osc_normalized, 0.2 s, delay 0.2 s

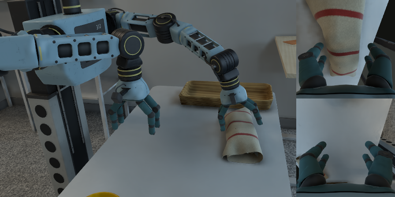R 382 -269 176, 0 0 -100, -100 1 0, 91, tips 19 -53 131, 19 54 131, -19 54 131, -19 -54 131. L 639 10 61, 27 2 -96, 96 9 27, 104, tips 18 60 131, 19 -60 131, -19 -60 131, -19 60 131. Base. Camera 670 -853 530, -35 85 -40, 93 35 -9

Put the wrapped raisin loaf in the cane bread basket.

[0.000, 0.000, 0.000, 0.000, 0.000, 0.000, -0.64, 0.000, 0.000, 0.000, 0.000, 0.000, 0.000, 0.000, 0.000, 0.000, 0.000, 0.000, 0.000, 0.000, -0.001, -0.014, 0.000, 0.000, 0.000, -0.86, 0.000, 0.000, 0.000, 0.000, 0.000, 0.000, 0.000, 0.000, 0.000, 0.000, 0.000, 0.000, 0.000, 0.000, 0.000]
